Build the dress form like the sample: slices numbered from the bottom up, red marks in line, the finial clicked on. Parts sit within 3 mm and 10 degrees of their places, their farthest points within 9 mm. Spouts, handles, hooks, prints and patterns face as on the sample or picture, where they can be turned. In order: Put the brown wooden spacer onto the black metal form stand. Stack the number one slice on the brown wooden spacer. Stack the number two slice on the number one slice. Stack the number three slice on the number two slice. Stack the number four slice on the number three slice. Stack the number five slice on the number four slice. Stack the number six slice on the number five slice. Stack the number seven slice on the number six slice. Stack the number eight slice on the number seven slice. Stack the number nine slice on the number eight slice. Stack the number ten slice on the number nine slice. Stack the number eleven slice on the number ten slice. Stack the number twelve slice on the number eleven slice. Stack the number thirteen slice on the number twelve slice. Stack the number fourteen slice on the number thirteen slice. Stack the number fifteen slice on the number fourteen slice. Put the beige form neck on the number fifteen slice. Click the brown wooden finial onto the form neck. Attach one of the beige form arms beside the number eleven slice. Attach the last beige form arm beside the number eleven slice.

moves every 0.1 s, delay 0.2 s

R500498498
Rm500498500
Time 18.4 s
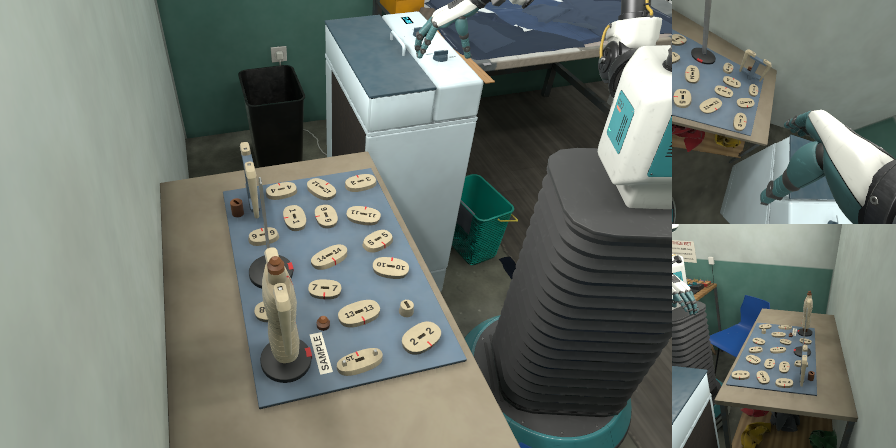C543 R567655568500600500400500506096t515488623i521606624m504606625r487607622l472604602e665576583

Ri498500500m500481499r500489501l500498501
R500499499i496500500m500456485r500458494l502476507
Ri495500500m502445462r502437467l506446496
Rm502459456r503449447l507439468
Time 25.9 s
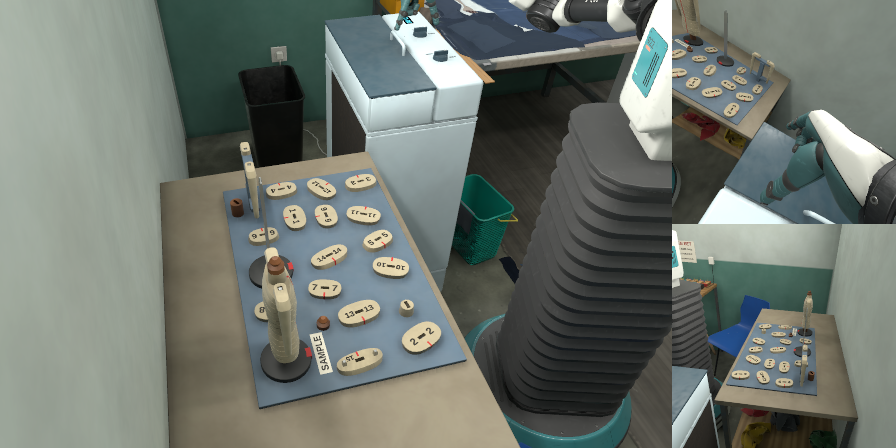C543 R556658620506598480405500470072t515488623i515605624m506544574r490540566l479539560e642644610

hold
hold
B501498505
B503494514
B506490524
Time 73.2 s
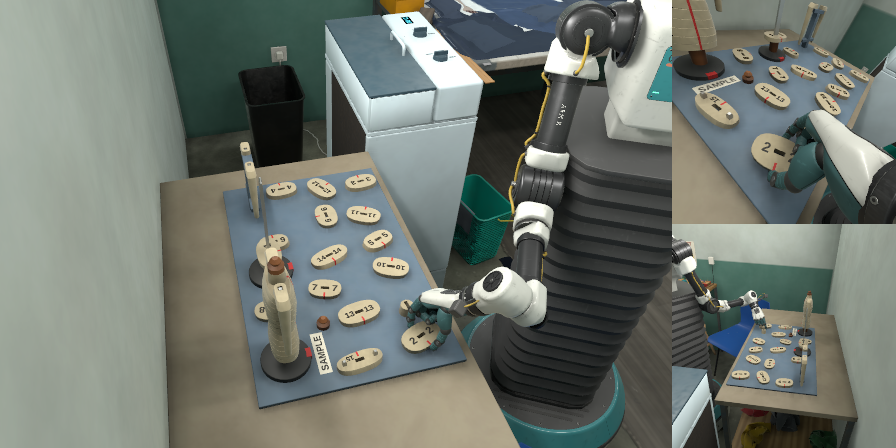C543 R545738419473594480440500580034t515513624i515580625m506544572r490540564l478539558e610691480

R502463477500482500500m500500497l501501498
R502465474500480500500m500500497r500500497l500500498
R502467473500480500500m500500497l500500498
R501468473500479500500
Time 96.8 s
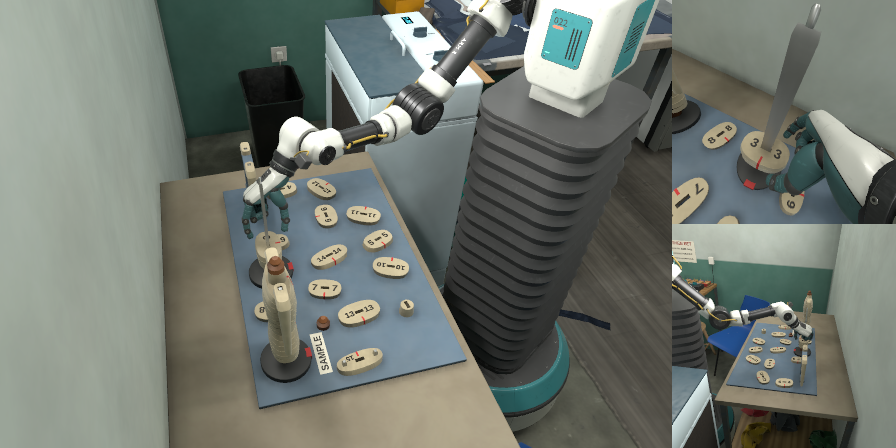C543 R461715475510594468405499468044t515506624i515587625m506544565r490541558l478541552e549676538

R511499523507481504500i500499500l500500503
R512500523507481504500r500500504l500500502
R513501522506481505500
R513502522506481505500
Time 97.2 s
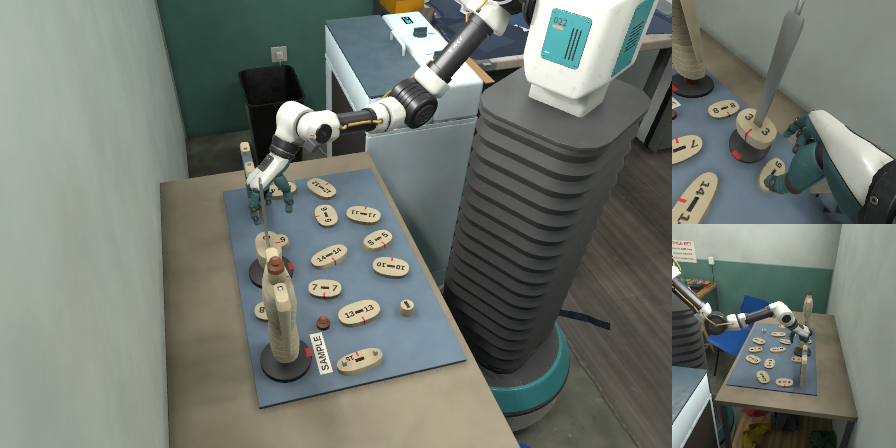C543 R464714486512597480416499445044t515506624i515587625m506543573r490540564l478539558e548678547

R514503522506481505500l501500501
R514503522505481505500
R513504523505481506500
R510505524504481506500
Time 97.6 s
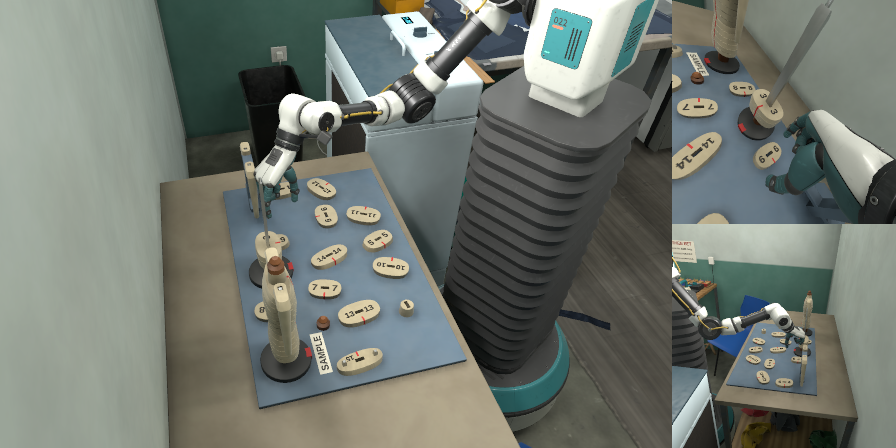C543 R468715495508599491433499426044t515506624i515587625m506544574r490540566l478539559e548679557

R508506524504481506500
R505507525503481506500
R503507526503481506500
R500507528502481506500
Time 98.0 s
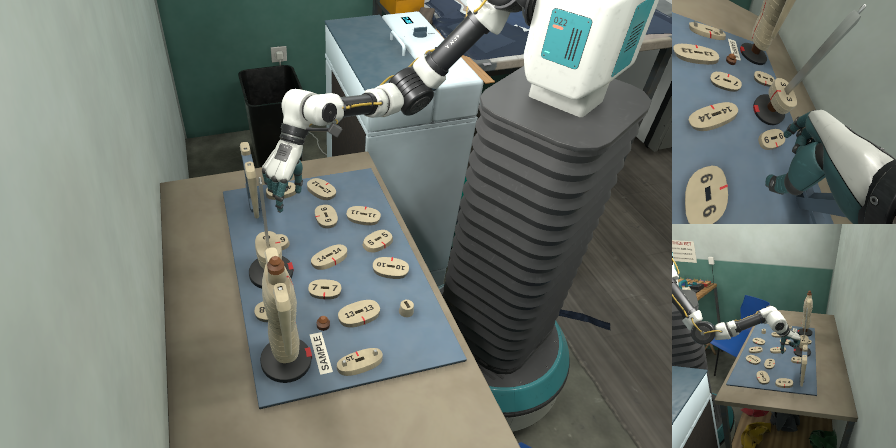C543 R472718505501600499455500411044t515506624i515587625m506544574r490540566l479539560e549680567

R497506529501480506500
R495507530501480506500
R494506530501481507500
R494506531501481507500
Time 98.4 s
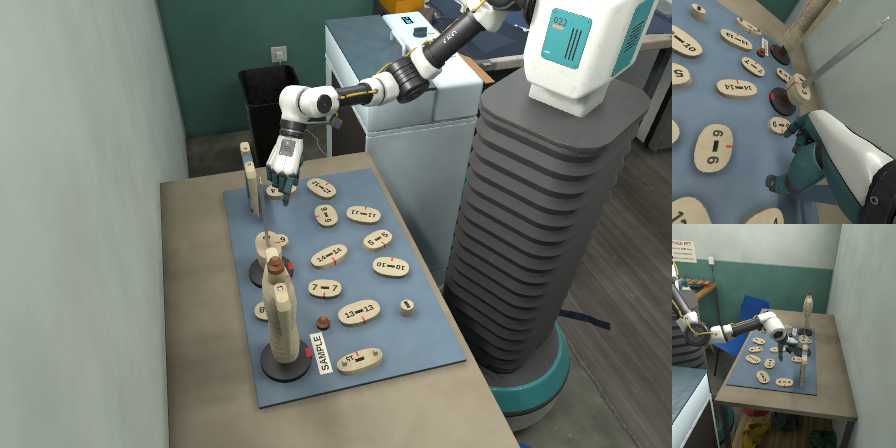C543 R471721516493600501480500402044t515506624i515587625m506544574r490540566l479539560e547677578

R494505531500481506500
R494505530500482506500
R495505530499482506500
R495507527499484506500
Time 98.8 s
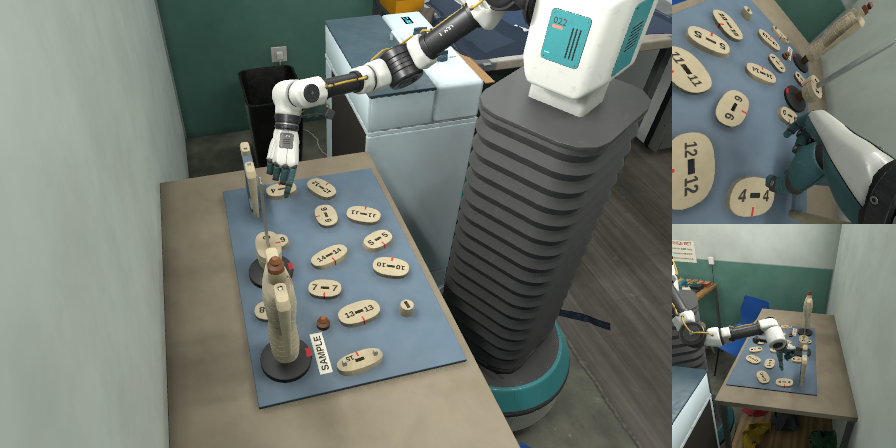C543 R468724526485599499503500400044t515506624i515587625m506544574r490540566l479539560e543672586

R495509524499486505500
R496511516499490503500
R497510509500493502500
R499507503500497501500
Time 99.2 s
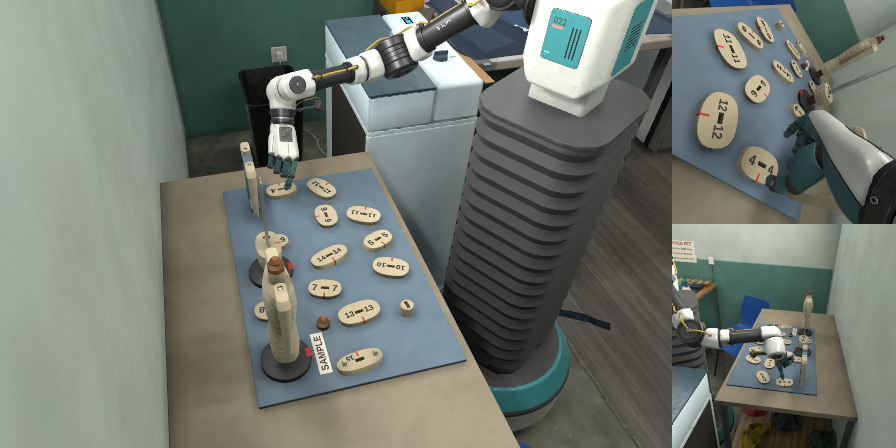C543 R465728539477597493528500404044t515506624i515587625m506544574r490540566l479539560e541668589

R501502501
hold
hold
hold
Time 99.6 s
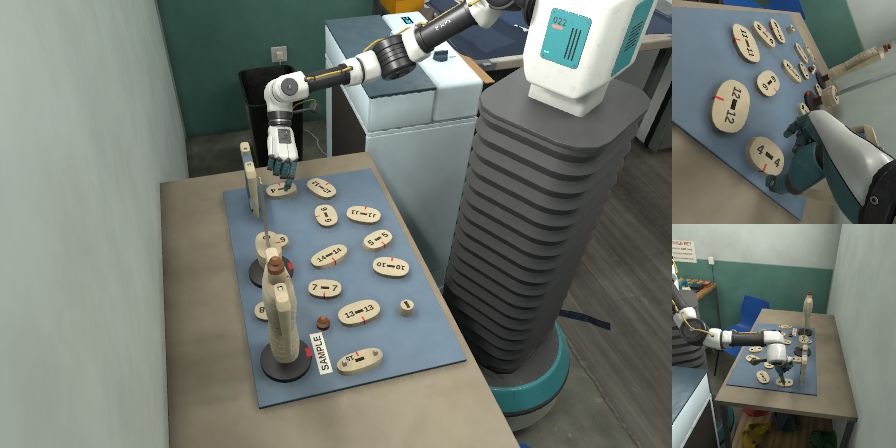C543 R464731541476597491534499406044t515506624i515587625m506544574r490540566l479539560e539667587

R500504499
R499511499
R498515498
R498513498t500505500i500495500
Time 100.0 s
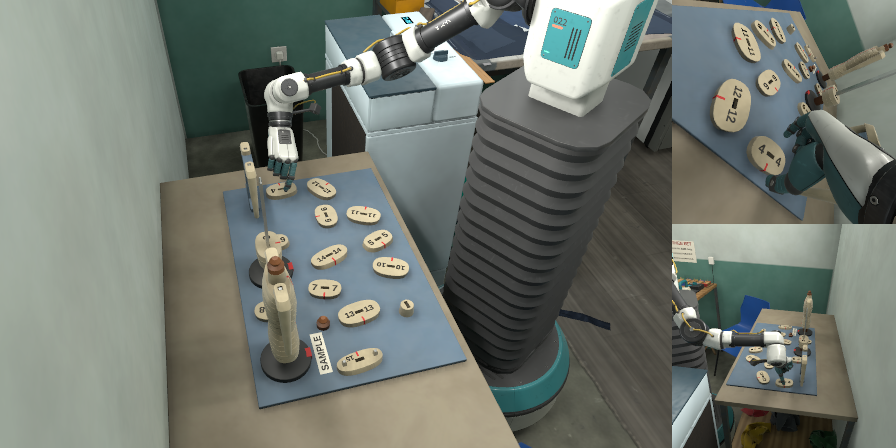C543 R464733541476597491534500406044t515506624i515587625m506544574r490540566l479539560e539667587

R499511498
R499509499501500501500t500501500i501500500
R500504499t500505500i500496500l500500499
Rt500499500i500499500l500499500
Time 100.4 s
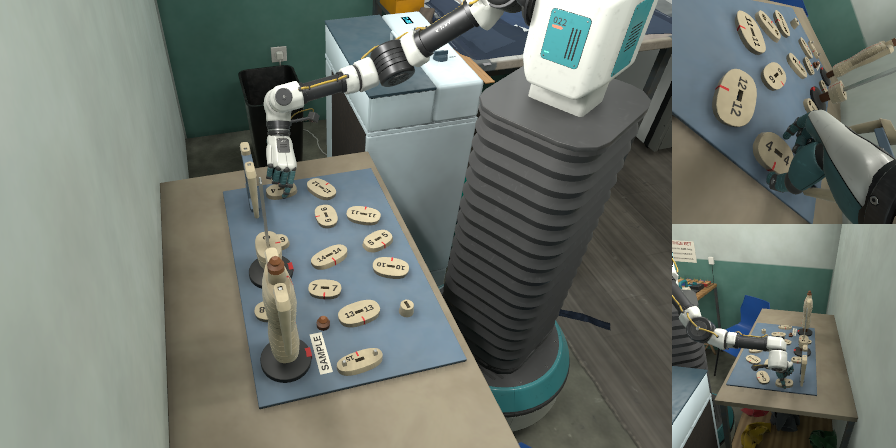C543 R462739541476597491534500406038t515510624i515583625m506544574r490540566l479539560e538668580

Rt500505500i500494500l500500499
Rt500499500i500501500l500500501
Ri500501500
Rt500502500i499500500
R501498500t500505500i500499500
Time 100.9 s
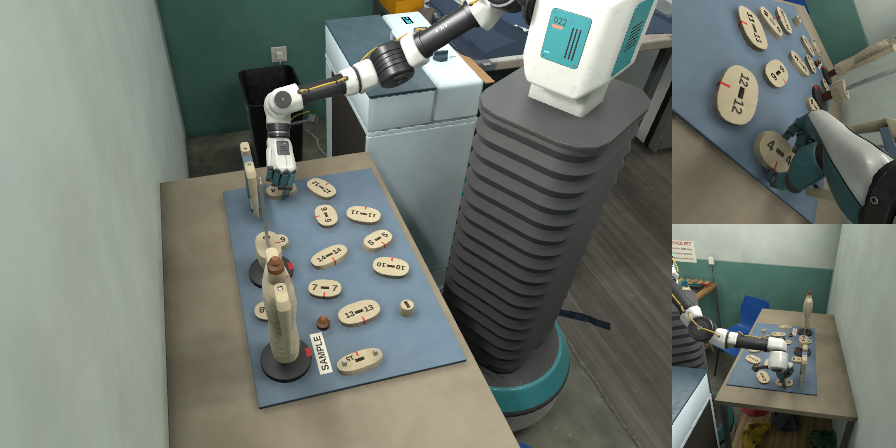C543 R462740541475597492534500406036t515512624i515582626m506544574r490540566l479539560e537668579

R501499500i500500499
R501499500t500499500i500499500
Rt500504500i500493500l500500499
R501491500t501509499i501487499m500500497r500500497l500500497
R502483499500501500500t501515498i502485498l501500497
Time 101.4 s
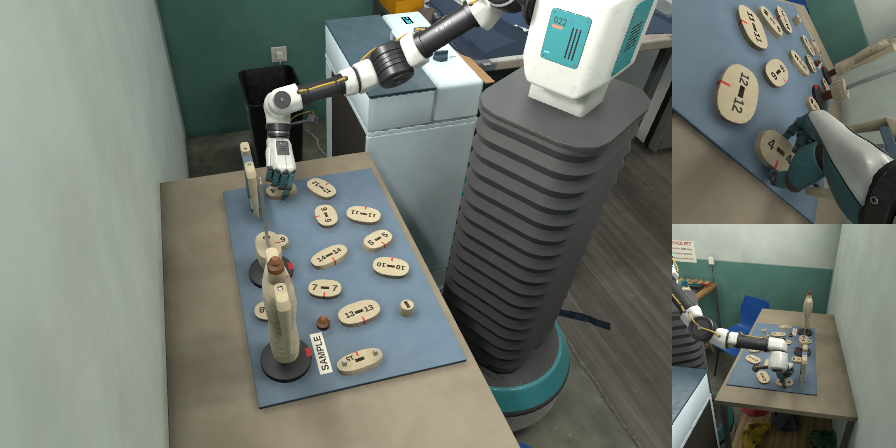C543 R462740541475597492534500406034t515514624i515582625m506544574r490540566l479539560e537668578

R503474494500503500500m500500497r500500497
R505470488500507499500t501517497i501486498m500500497r500500497l501501497
R506468482500510499500t501516498m500500497
R506470479500511498500m500500497r500500497
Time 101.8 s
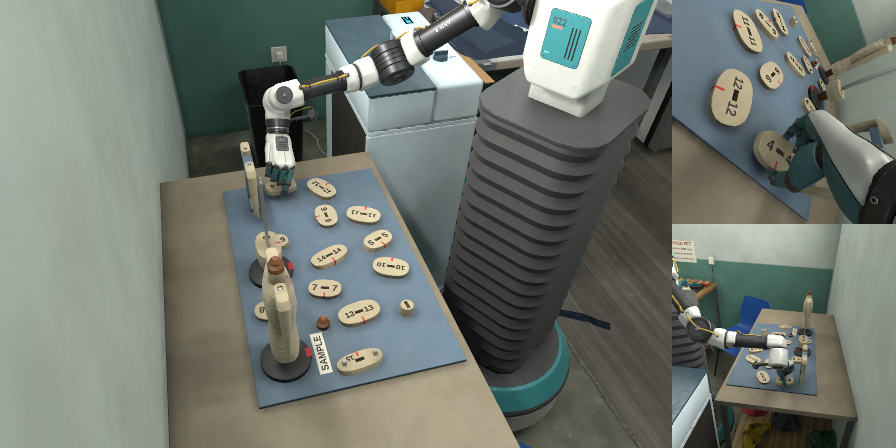C543 R462735540475597492532500405032t515515624i515579625m506544571r490540563l479539557e538668582

R506472477500512498500m500500497r500501497l500500498
R506473477500513499500
R506473476500514499500m500500497r500501497l500500498
R506474476500514499500
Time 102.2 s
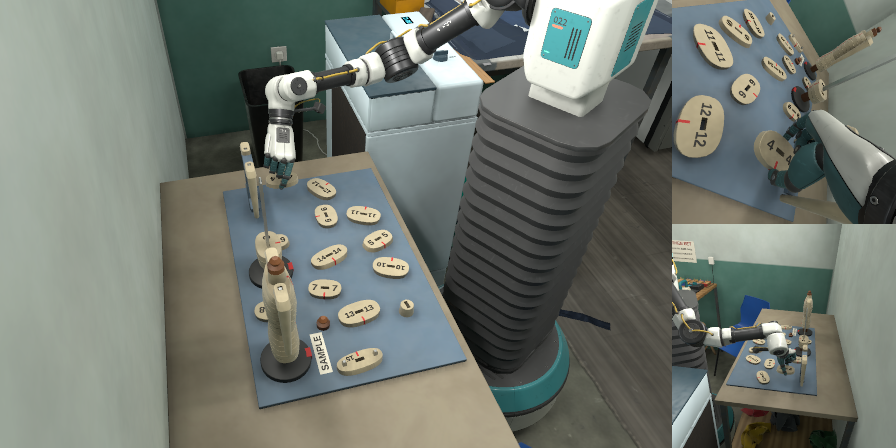C543 R464724533477597496518500402031t515515624i515579625m506544567r490540560l479540554e541669587

R506472474500515499500
R506471473500517499500m500501498r500501499l500501499
R506468471500518499500
R505466471500519500500
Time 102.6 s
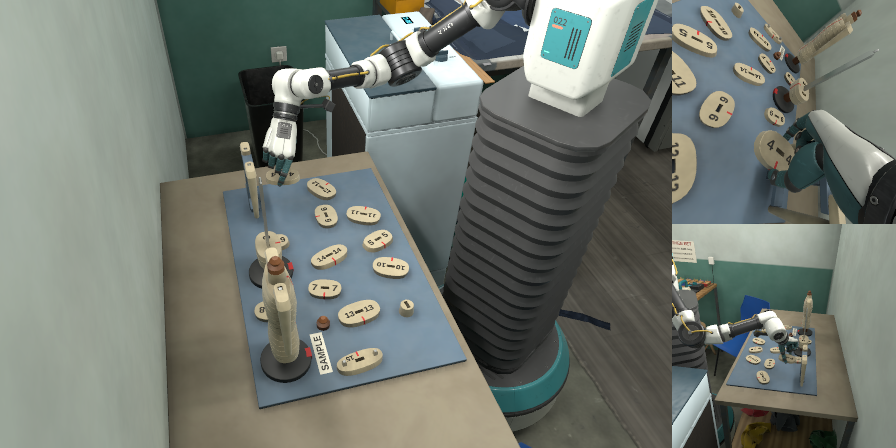C543 R466714523478597501499500400031t515515624i515579625m506544564r490541557l479540552e543672586

R505464470500519500500r499501499l500501499
R504463470500520500500
R503462470500520500500
R501461471500520500500
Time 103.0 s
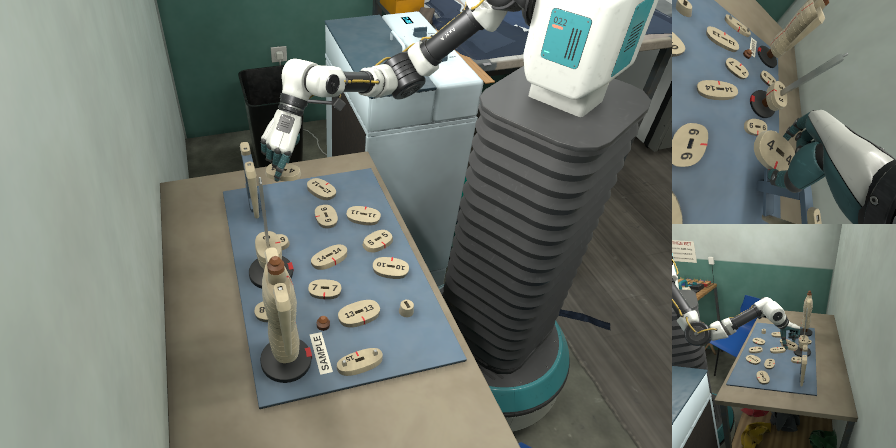C543 R467701512479598506474500404032t515515624i515579625m506545563r490542556l478541551e545676576

R499461472500520500500
R498461473501520500500
R497462473501520500500
R497463472500520501500
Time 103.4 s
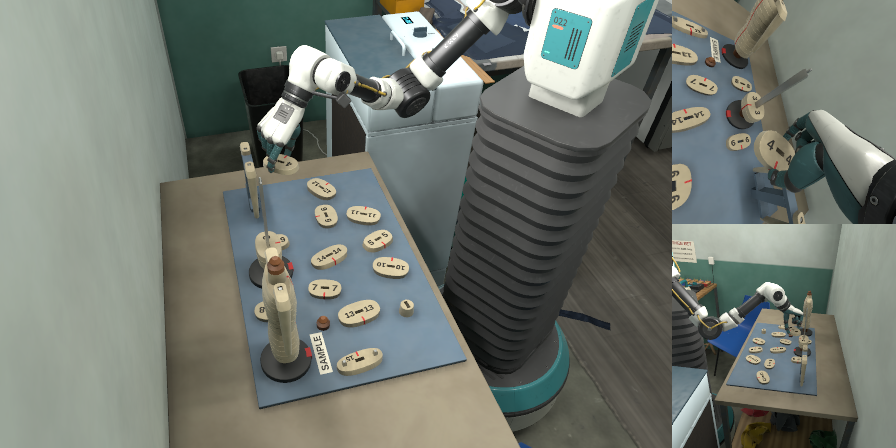C543 R468687501482598511448500414032t515515624i515579625m506545563r490543556l478542551e545677556

R496467472500519501500
R495469471501519501500
R495474470502520501500
R495477469502520501500
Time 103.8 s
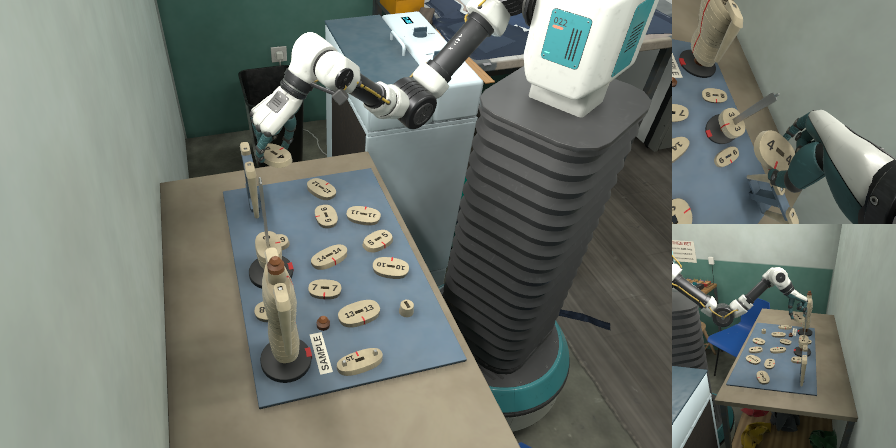C543 R466675492485598515429500429032t515515624i515579625m506545563r490543556l478542551e545670534

R496482468502519501500
R496486469502518502500
R496494471502517502500
R496499473502516501500
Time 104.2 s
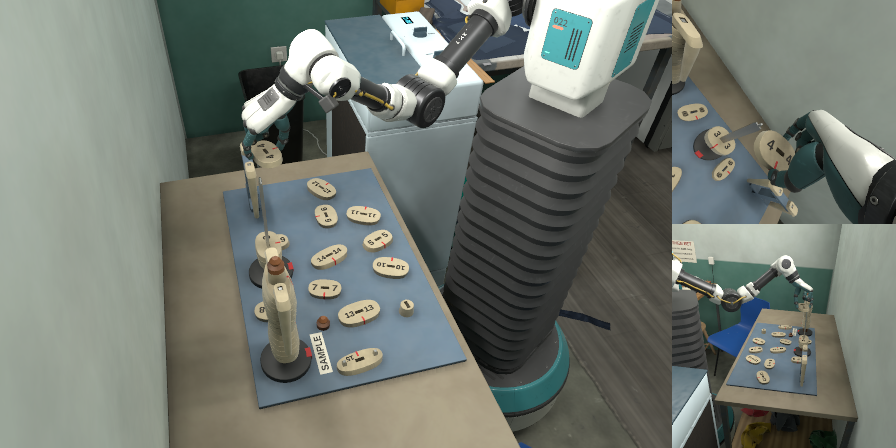C543 R463664478490597521411501454032t515515624i515579625m506545563r490543556l478542551e546657516

R498506481501511501500
R500509489500506501500
R501509496500503501500
hold
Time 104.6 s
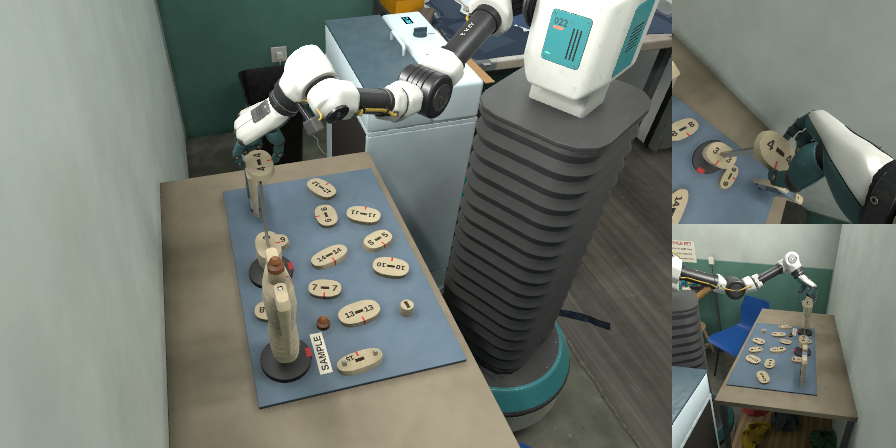C543 R462664468494597525404501473032t515515624i515579625m506545563r490543556l478542551e547646507

hold
hold
hold
hold
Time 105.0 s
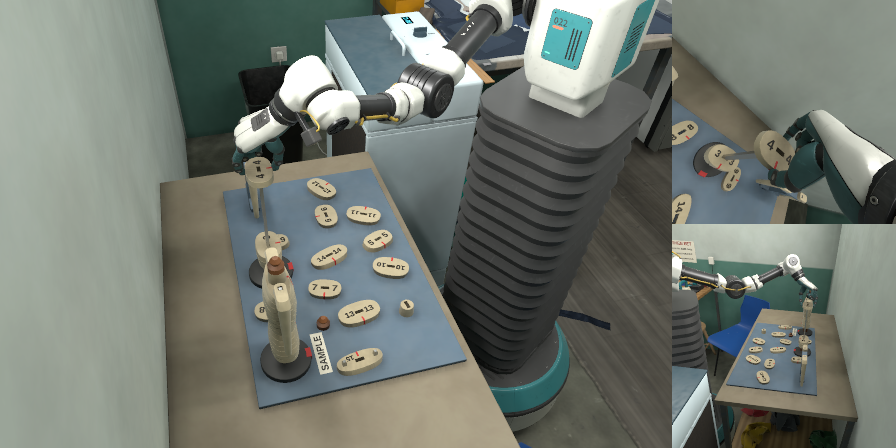C543 R461667467494597525403500476032t515515624i515579625m506545563r490543556l478542551e547646507

R502500500499499500500t500516497
R501501501498499499500
R501503501
R501503501
R502505500
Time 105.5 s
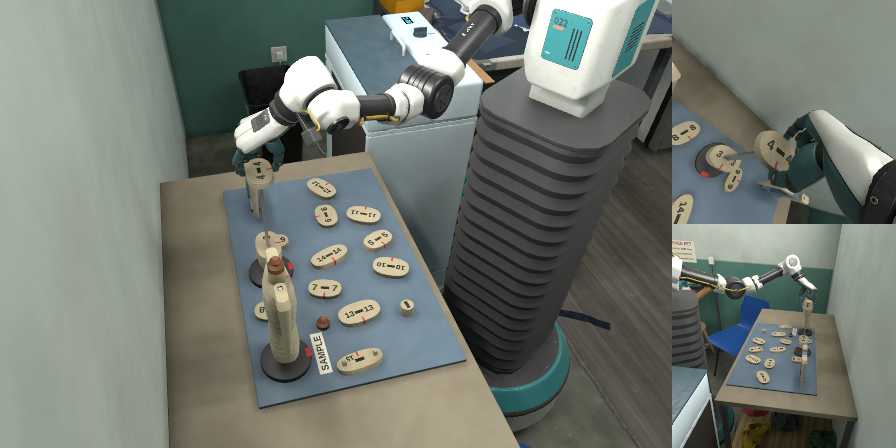C543 R461668467494597524403501475032t515515624i515579625m506545563r490543556l478542551e547647507

R502504500
R502504500
R502504500
R502504500
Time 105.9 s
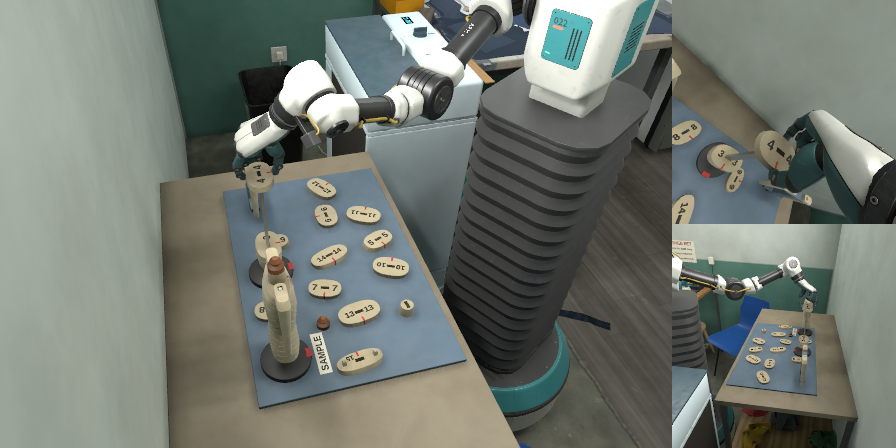C543 R461670467495597523403501475032t515515624i515579625m506545563r490543556l478542551e548648508

R502504500
R502503500
hold
hold
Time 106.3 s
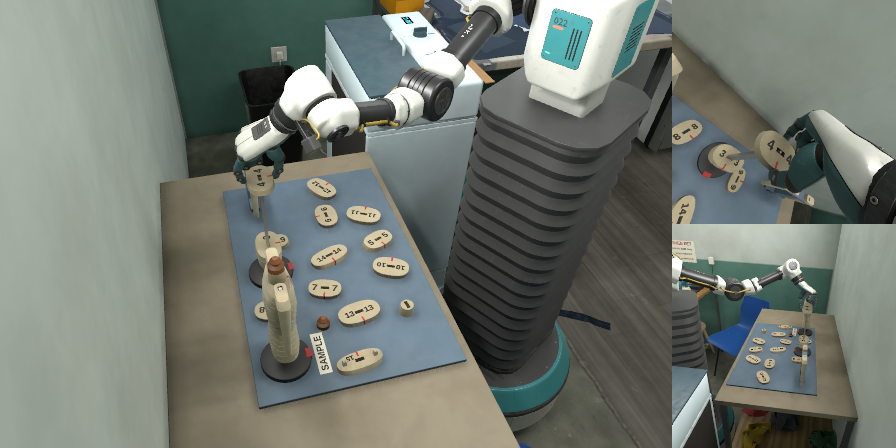C543 R461672467495597523403501475032t515515624i515579625m506545563r490543556l478542551e548649508

hold
R502504500
R502509500499500500500
R501508501496500499500
R501501502491500498500
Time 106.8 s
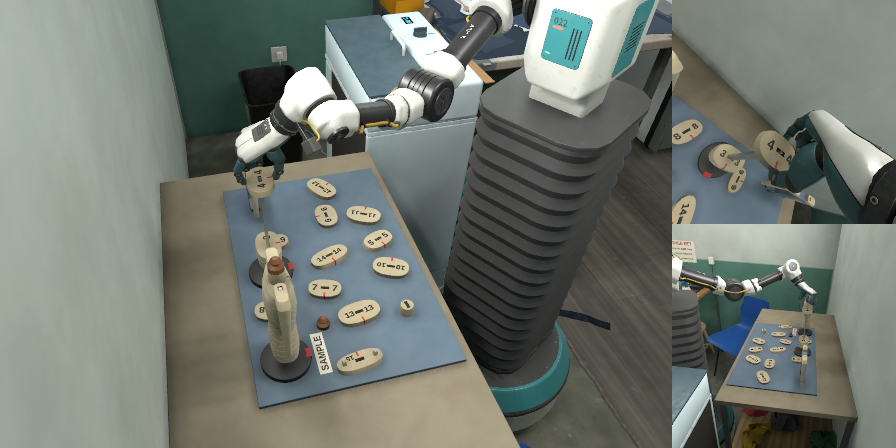C543 R461673467495597523403501475032t515515624i515579625m506545563r490543556l478542551e548649508

R500498503487500497500
R501498504484500496500
R501497504482500496500
R501498504482500496500
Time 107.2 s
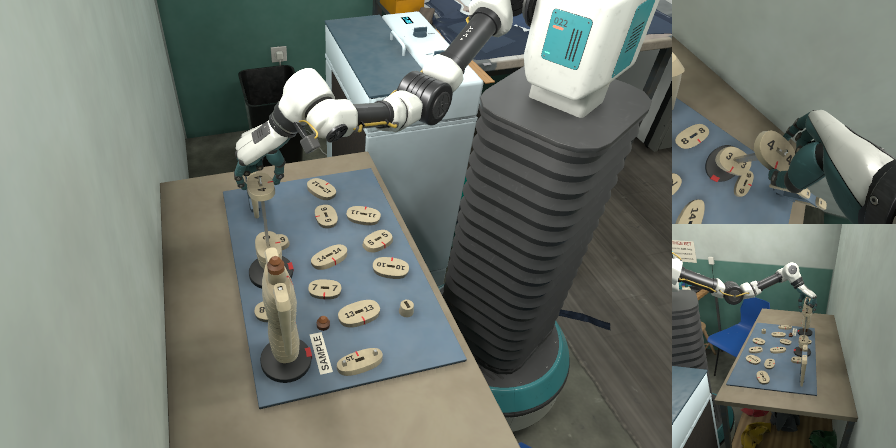C543 R461676467497599513403501475032t515515624i515579625m506545563r490543556l478542551e548653511

R501498504482500496500
R501498504482500495500
R501498503483500495500
R501500503485500496500
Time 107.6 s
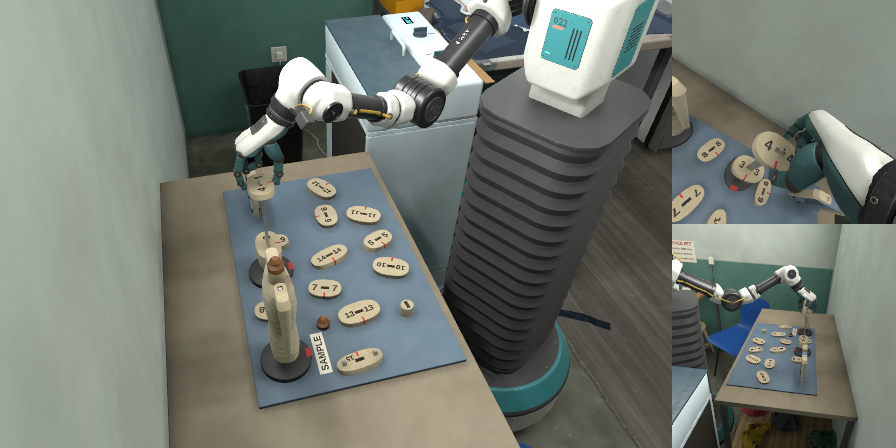C543 R461676467503599489403500475032t515515624i515579625m506545563r490543556l478542551e546659518

R501505502489500498500
R501514501493500499500
R502530501
R501542500
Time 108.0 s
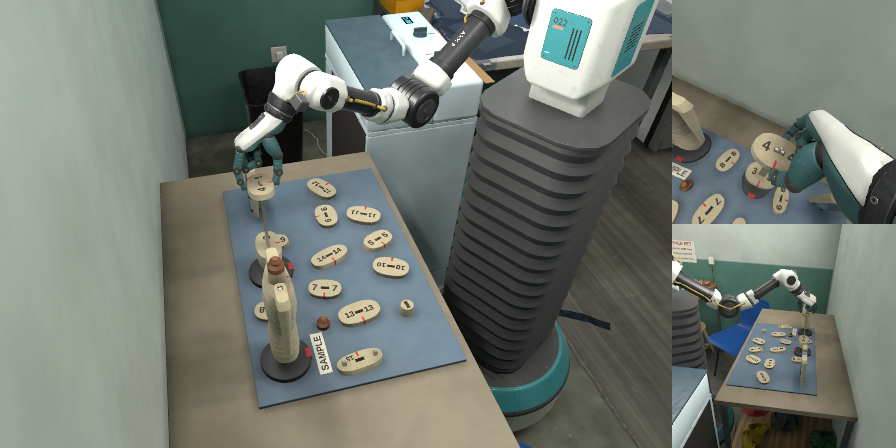C543 R461676467508595469403500475032t515516624i515579625m506545563r490543556l478542551e544664526

R502551500
R501552500
R502552500
R502547500
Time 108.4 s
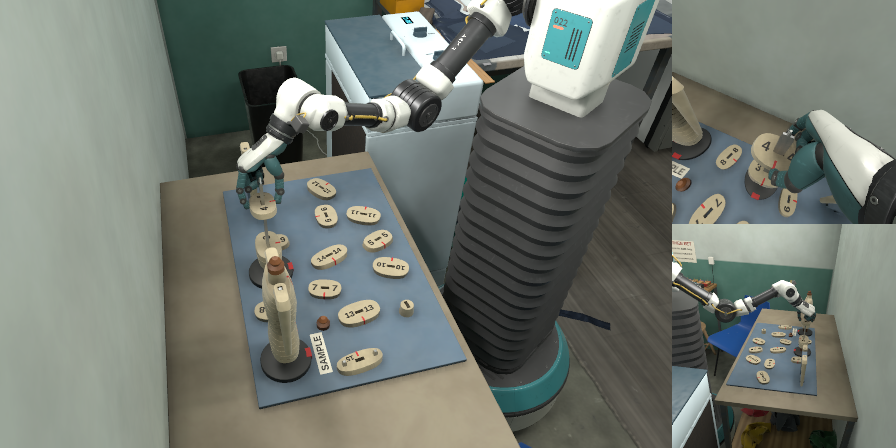C543 R461692467509594467403500475032t515515624i515579625m506545563r490543556l478542551e547669529

R502537500
R502527500
R501516500
R502511500
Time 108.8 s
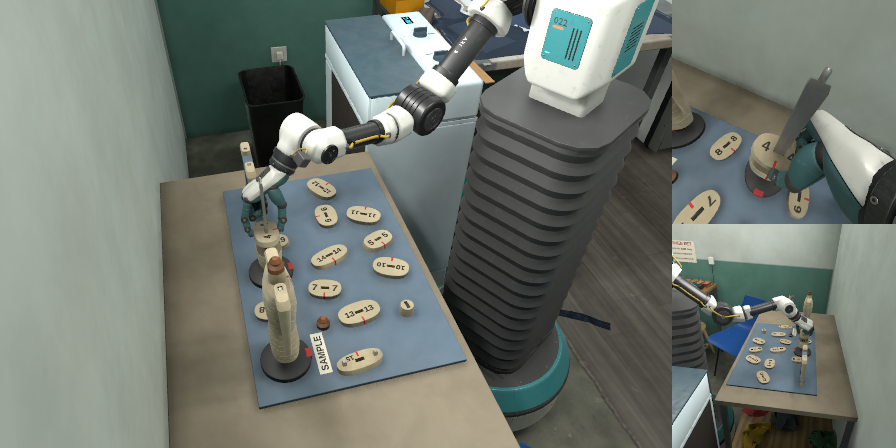C543 R461711468509594467403500475032t515516624i515579625m506545563r490543556l478542551e550673531

hold
R501500500
Rt501515498i502485498
hold
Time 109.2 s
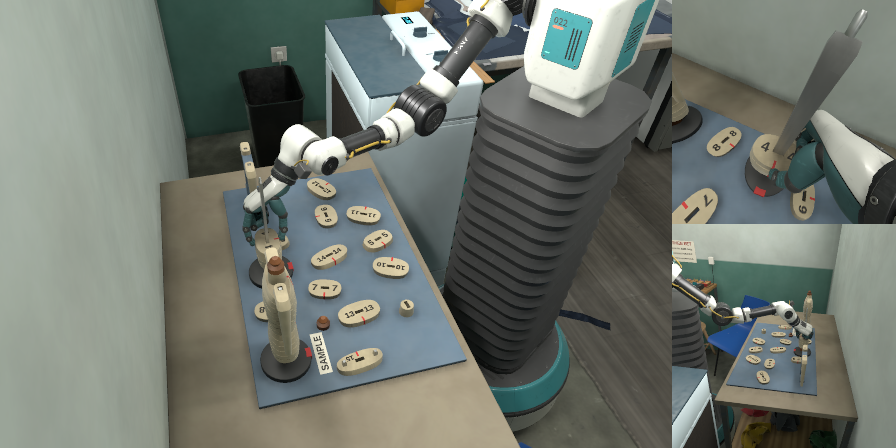C543 R461716468509594467403500475032t515516624i515579625m506545563r490543556l478542551e550673531

hold
R502498500t500508499i500492499
R501496501t499500500i499500500
R501492504t500498500i500502500
R500488511500501500500t500496500i500504500
R504486523500504500500t500492500i500508500m500499503r500499502l500499501
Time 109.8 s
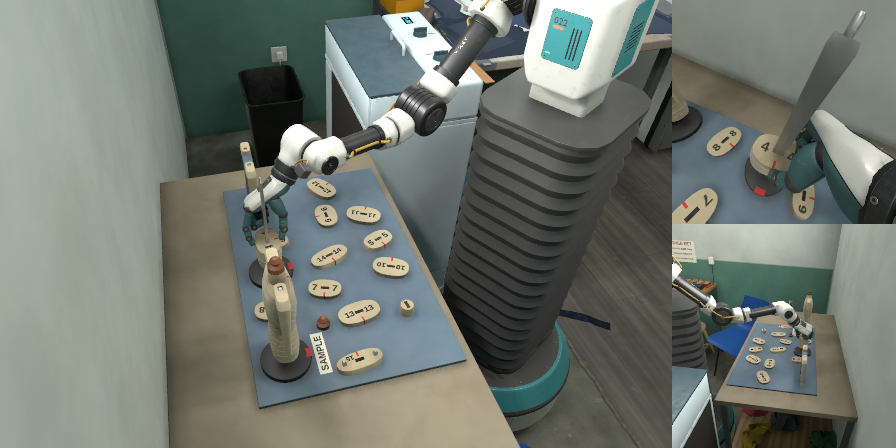C543 R461716468509594467403500475034t514514624i514580625m506545563r490543556l478542551e550673531

R510488534500509500500t500494500i500505500m500500506r501497503l501498505
R519495541500514500500i500502500m500500506r500498506l500499503
R525501544500517500500m500500506r500499504l501498506
R530507545501519500500m500499505r500500503
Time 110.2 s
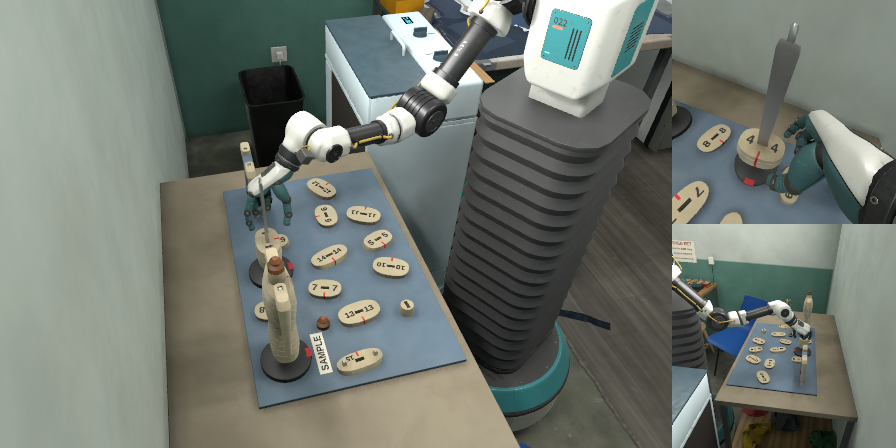C543 R462712476507594467402500480043t514508624i514587625m506544566r490541557l478541552e552678538

R532509545501520500500m500499504r500500502
R534511545500520499500t500501500m500500503r500500502l500500502
R535511546500520499500r500500502
R535511547500520500500r500500502
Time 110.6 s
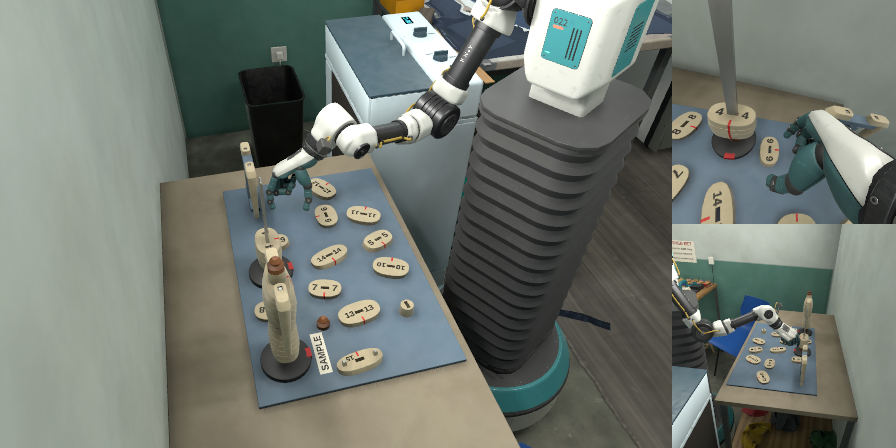C543 R474715496497594467400500509043t515507624i515586625m506543573r490540563l479539558e564688551

R536512547500520500500r500500502l501500501
R535512546500520500500r500500502
R535512546501520500500
R535512546501520500500
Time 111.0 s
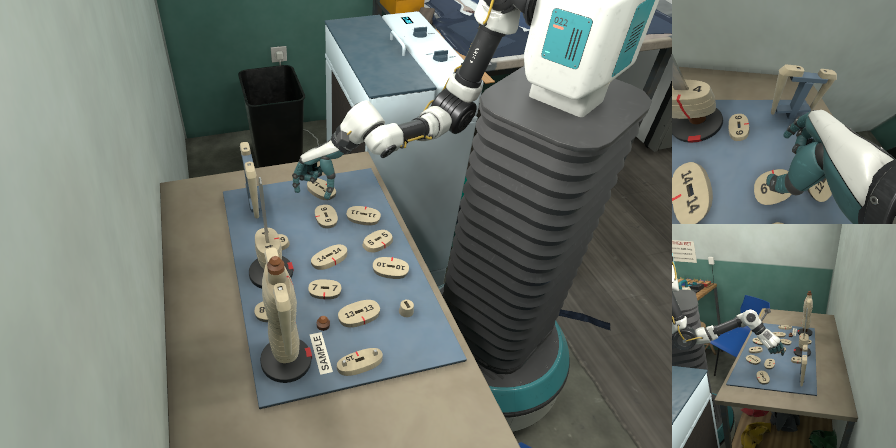C543 R487720514488594468406500535042t515508624i515586625m506544574r490540565l479539560e578694566

R535512545500520499500
R536512545500521499500
R535511545500520500500
R532510541500518500500
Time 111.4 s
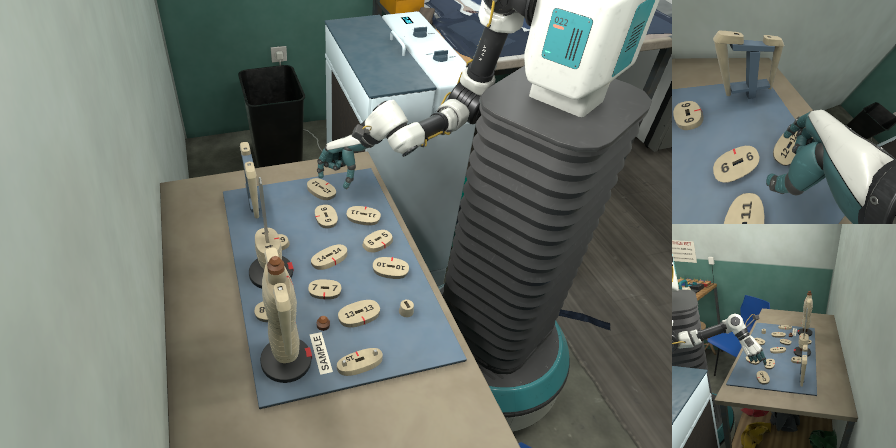C543 R500725533480594472419501559042t515508624i515586625m506544574r490540566l479539560e591695579

R528510535500516500500
R519509524500511500500
R512509514501507500500
R505505505
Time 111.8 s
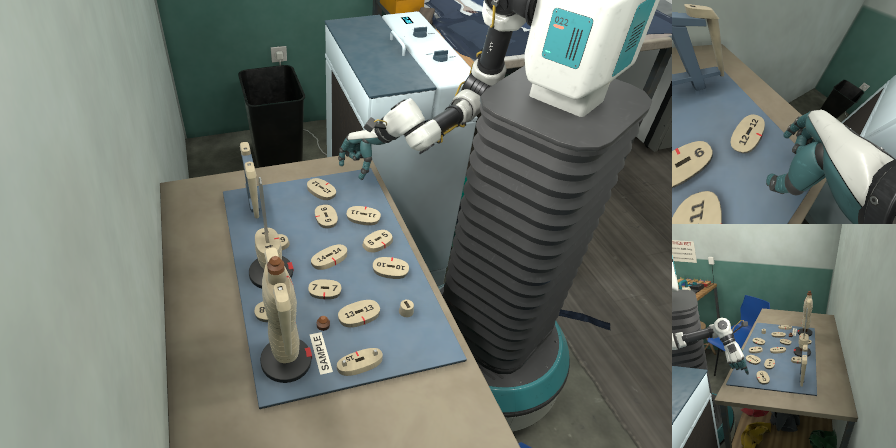C543 R512729549474594477436501577042t515508624i515586625m506544574r490540566l479539560e602693590

hold
R500500499
hold
hold
hold
